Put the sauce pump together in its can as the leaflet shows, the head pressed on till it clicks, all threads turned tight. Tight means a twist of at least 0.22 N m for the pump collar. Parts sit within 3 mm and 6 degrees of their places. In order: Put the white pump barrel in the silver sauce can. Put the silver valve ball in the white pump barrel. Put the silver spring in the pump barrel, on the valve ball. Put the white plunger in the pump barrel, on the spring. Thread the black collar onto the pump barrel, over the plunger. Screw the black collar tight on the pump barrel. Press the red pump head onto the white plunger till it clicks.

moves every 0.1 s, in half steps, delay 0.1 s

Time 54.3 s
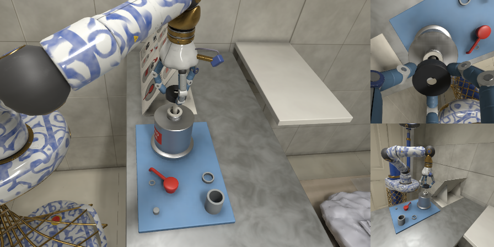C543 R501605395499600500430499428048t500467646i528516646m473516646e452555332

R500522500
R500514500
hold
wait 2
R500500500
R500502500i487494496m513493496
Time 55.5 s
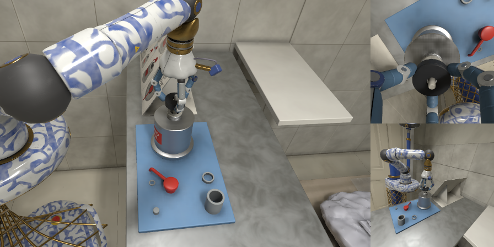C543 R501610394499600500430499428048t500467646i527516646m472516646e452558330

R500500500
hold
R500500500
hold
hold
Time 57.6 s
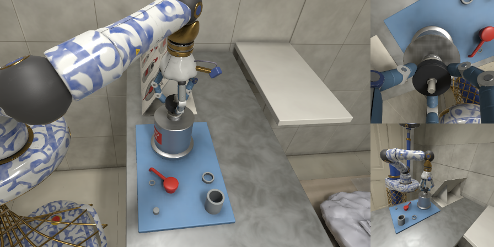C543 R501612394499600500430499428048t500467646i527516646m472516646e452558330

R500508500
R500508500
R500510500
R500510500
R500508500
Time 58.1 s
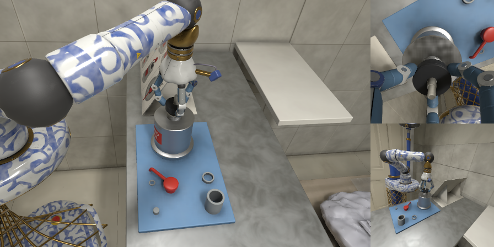C543 R501614394499600500430499428048t500467646i528516646m473516646e452559330

R499508498
R499508498
R500508500
R501508502
R500508500
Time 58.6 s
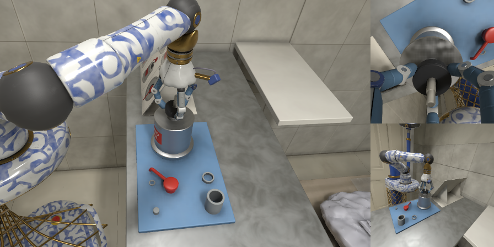C543 R501616394499600500430499428048t500467646i528516646m473516646e453560329

R500508500
R500510500
R500498500i486494495m512493496
hold
hold
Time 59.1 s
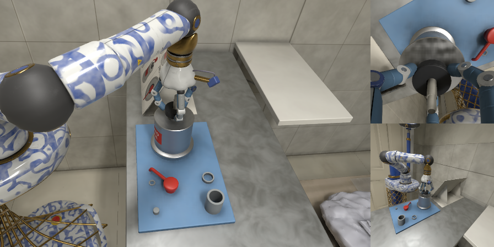C543 R501618394499600500430499428048t500467646i527516646m472517646e453561329

hold
hold
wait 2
R500498500
hold
R498498501i488493496m514492495
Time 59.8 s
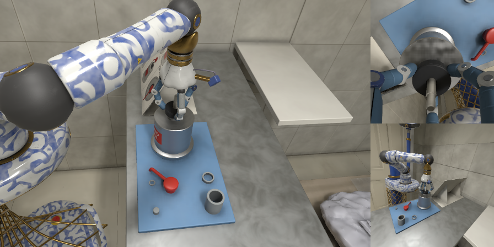C543 R501617394499600500430499428048t500467646i527516646m472516646e453560329

hold
R498502501498500501500
R500506500
R500508500
R500508500
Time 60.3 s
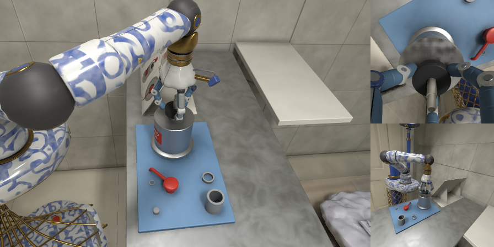C543 R501618394499600499430498428048t500467646i527516646m472516646e453560330

R500500500
hold
hold
hold
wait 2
R500500500500508500500
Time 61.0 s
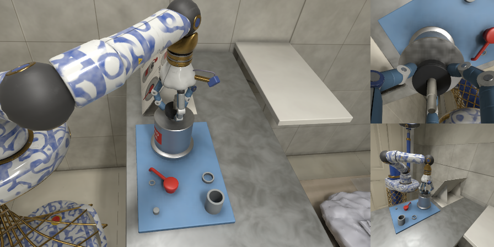C543 R501618394499600499430499428048t500467646i527516646m472516646e453560330

R500500500500546500500
R500500500500586500500
R500500500500606500500
R500500500500610500500
R500500500500612500500
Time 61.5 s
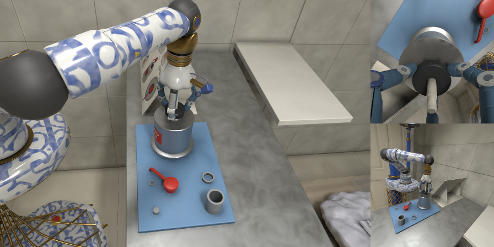C543 R501618394499600499404499473048t500467646i527516646m472517646e451555331

R500500500500612500500
R502500499500612500500
R502500499500612500500
R502500499500610500500
R502500499500612500500
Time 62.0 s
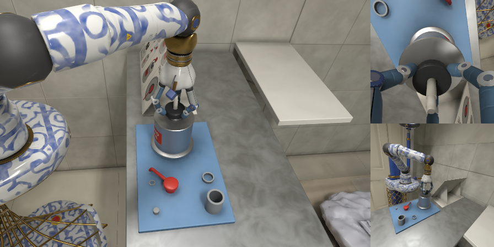C543 R501618394499600499427500568048t500468646i527516646m473517646e446546336

R502500499500612500500
R502500499500612500500
R502500499500610500500
R502500499500610500500
R502500499500612500500
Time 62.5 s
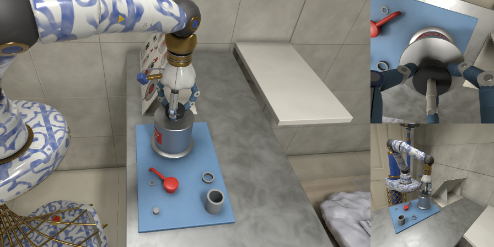C543 R501618394498600499510501600048t500468646i528516646m473517646e442537343

R500498500500612500500
R500498500500612500500t500508498i486495496m512490495
R500500500500612500500
R500498500499610498500
R500498500500610500500
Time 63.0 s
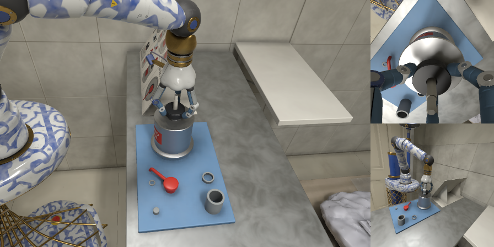C543 R501618394498600500594502534048t500467646i527516646m473516646e438531350

R500498500500612500500
R500498500500612500500e494492514
R500500500500612500500e497498504
R500500500500612500500e501500497
R500498500500612500500e501500497
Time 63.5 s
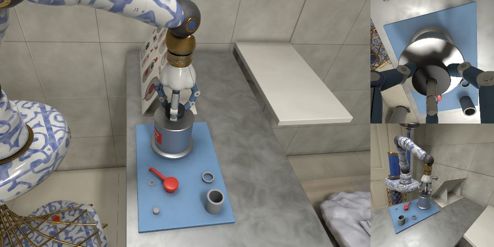C543 R501619394498600500578501438048t500467646i527516646m472516646e436528355

R500498500500612500500e500500500
R501500502500612500500e499500503
R501500502500612500500e499498503
R501498502500612500500i489494496m514492494
R501498502500610500500
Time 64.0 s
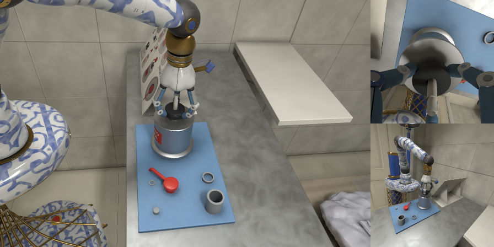C543 R501619394499600499487499401048t500467646i526517646m471516646e436528355

R501498502500600500500
R501500502500588500500e489488532
R502498499502570499500e481482552
R502496499502540499500
hold
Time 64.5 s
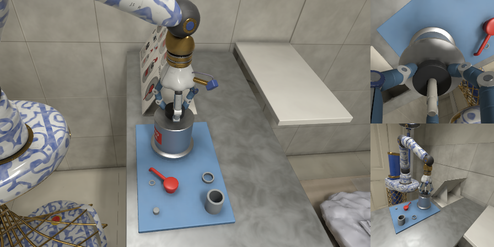C543 R501619394499600500417499444048t500468646i527517646m472517646e433524364

hold
hold
R500500500500500500500
hold
hold
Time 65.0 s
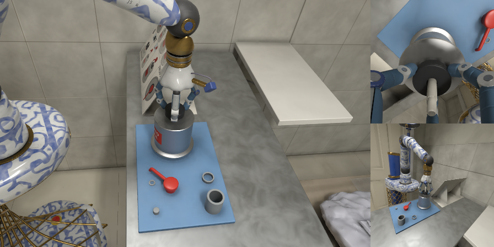C543 R501619394499600500414499449048t500468646i527517646m472517646e432524365

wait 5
Rt500507498i490494497m512493496
R502496499500498500500t500503499i496497499m505497498
R503496501t500499500i501500500m499500500
R503498501500492500500t500499500i501501500m499500500
R501500502500456500500t500498500i502500500m499500500e511508477
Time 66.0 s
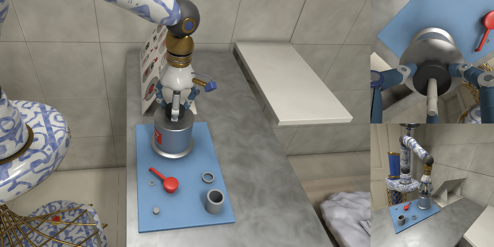C543 R501619394499600500415499448051t500467646i528518646m470518646e432524365

R499502503498414501500t500497500i502500500m499501500e516516455
R500500500500394500500t500496500i503501500m498502500e519522444
R500500500500390500500m498502500
R499500498500388500500t500498500i503501500
R499500498500388500500
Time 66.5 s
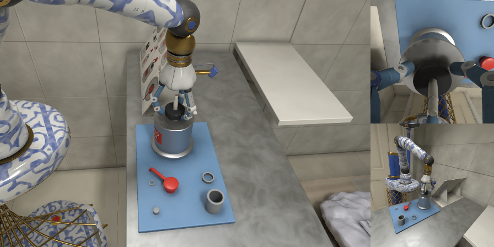C543 R501619394499600499470499405058t500463646i531519646m468519646e436528356

R500500500500388500500t500499500m499500500
R500500500500390500500i501500500
R500500500500390500500
R499500498500388500500
R499500498500388500500
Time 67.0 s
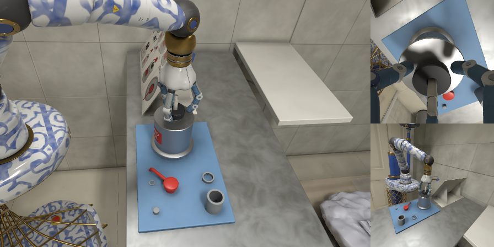C543 R501619394499600499566500425061t500461646i533519646m467519646e440533346

R500500500500390500500
R500500500500390500500e515524480
R500500500500388500500
R500500500500388500500
R500502500500388500500
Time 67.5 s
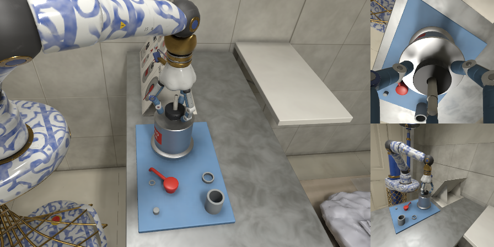C543 R501619394499600500599501517061t500461646i533519646m467519646e443540339

R500502500500390500500
R498500501500388500500
R499500498500390500500
R499500498500388500500
R500500500499388498500
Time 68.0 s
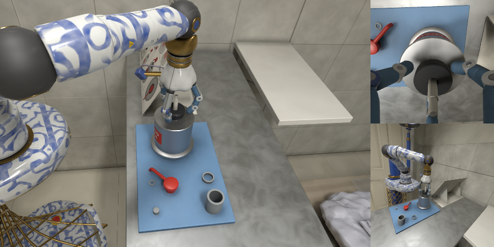C543 R501619394499600500537500593061t500461646i533519646m467519646e448550333

R498500501499388498500
R498500501500388500500e519538489
R500500500500390500500
R500502500500390500500
R498500501500388500500e508518498
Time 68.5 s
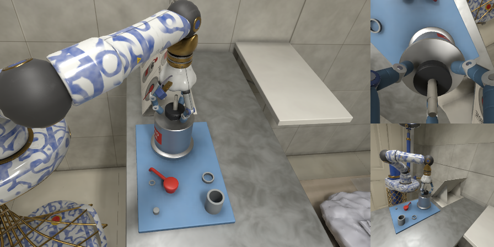C543 R501619394499600500440499580061t500461646i533519646m467519646e452559330

R500500500500388500500e504510500
R500500500499388498500
R500500500502388499500e499500498
R500500500502388499500
R500498500502388499500
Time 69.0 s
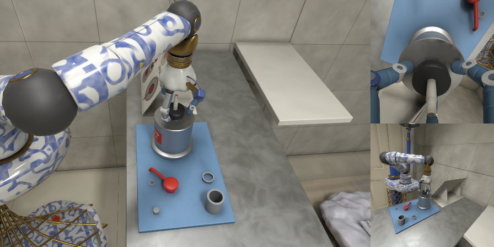C543 R501619394499600499401499490061t500461646i533519646m467519646e454562329

R500500500500396500500
R500500500500434500500e502504499
hold
hold
hold
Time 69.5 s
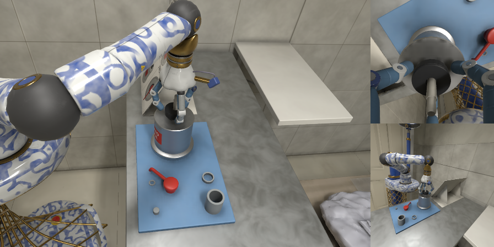C543 R501619394499600500431499428061t500461646i533519646m467519646e455565329

Rt500502500i498499500m502499500
Rt500504500i496498500m504498500
Rt500504500
Rt500504500i496498500m504498500
R500500500500502500500t500501500i500499500m501500500
R499500498500510500500t500504499i496497499m504497499
R499500498500546500500t500508498i491494497m510494497
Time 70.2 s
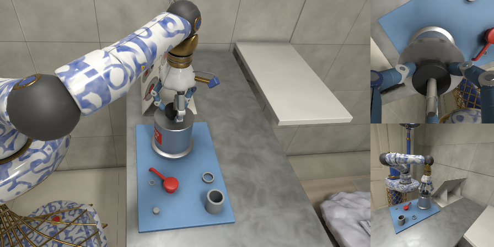C543 R501619394499600500431499428053t500465647i529517646m470517646e455564329

R500500500500586500500t500511497i487493496m513492496
R500500500498608501500
R500500500498612501500e487468511
R502498499498612501500
R502498499500612500500m511492496
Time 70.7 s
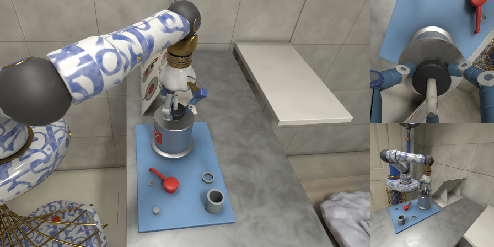C543 R501619394499600499400499493050t500466646i528516646m472517646e452558330

R500498500500612500500
R500498500500612500500e485468514
R502498499498612501500
R502498499498612501500
R502498499500612500500
